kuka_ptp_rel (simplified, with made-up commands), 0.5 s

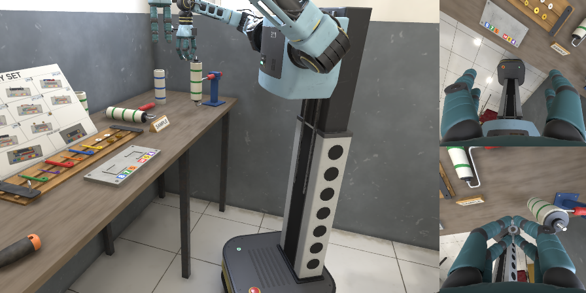R joints 64 103 -47 113 -78 103 -38, 338 -469 1079, 1 0 -100, -63 -78 0, 0, tips 19 -7 131, 19 7 132, -19 8 131, -19 -7 131. L joints 129 5 -103 67 -50 97 -29, 454 -22 1194, 0 0 -100, 0 -100 0, 112, tips 19 66 131, 19 -66 131, -19 -66 131, -19 66 131. Torso joints 700. Base. Camera 478 933 1260, -20 -89 -40, -98 20 3

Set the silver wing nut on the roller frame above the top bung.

R: PTP_REL {A1 -5.30, A2 11.49, A3 4.18, A4 -2.12, A5 6.24, A6 -1.25, A7 6.57}
R: SET_middle({middle_x 0.0, middle_y -1.0, middle_z -1.0})
L: PTP_REL {A1 -0.09, A2 -0.13, A3 -0.03, A4 -0.40, A5 -0.02, A6 0.14, A7 -0.23}
